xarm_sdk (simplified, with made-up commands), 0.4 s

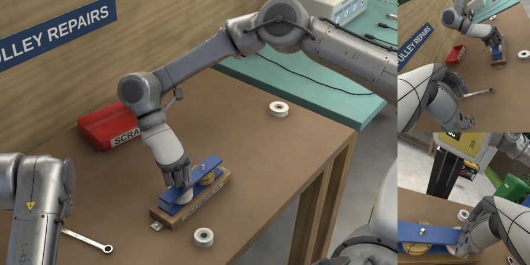R 558 21 74, -10 -9 -99, -92 40 6, 0, tips 18 39 122, 19 62 123, 7 48 68, -11 46 61. L 585 325 181, 0 0 -100, -58 82 0, 47, tips 13 -19 134, 26 -82 135, 6 -82 135, -11 -44 71. Base. Camera 5 628 861, 50 -61 -61, -77 -64 1
right.set_servo_cartesian([558.1, 21.3, 74.2, 176.8, -7.2, -113.1])
right.set_gripper_position(0)
right.move_thumb(17.8, 38.9, 121.9)
right.move_index(19.1, 62.2, 123.4)
right.move_middle(7.2, 47.9, 68.2)
right.move_ring(-10.6, 45.5, 61.0)
left.set_servo_cartesian([585.5, 324.7, 180.8, -180.0, 0.1, -144.8])
left.set_gripper_position(389)
left.move_thumb(13.3, -18.6, 134.2)
left.move_index(25.5, -82.4, 135.5)
left.move_middle(6.5, -82.0, 135.3)
left.move_ring(-10.8, -43.6, 71.3)
base.move(0.0, 0.0, 0.0)

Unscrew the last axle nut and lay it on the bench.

right.set_servo_cartesian([558.6, 22.6, 72.5, 177.0, -7.6, -63.9])
right.move_thumb(18.7, 45.7, 119.2)
right.move_index(20.3, 55.3, 120.8)
right.move_middle(7.1, 48.9, 67.2)
right.move_ring(-11.1, 46.0, 60.4)
left.set_servo_cartesian([585.6, 324.6, 180.8, -180.0, 0.0, -144.8])
left.set_gripper_position(385)
left.move_thumb(13.6, -19.3, 133.7)
left.move_middle(6.4, -82.2, 135.3)
left.move_ring(-10.5, -43.6, 71.7)
base.move(0.0, 0.1, 0.0)
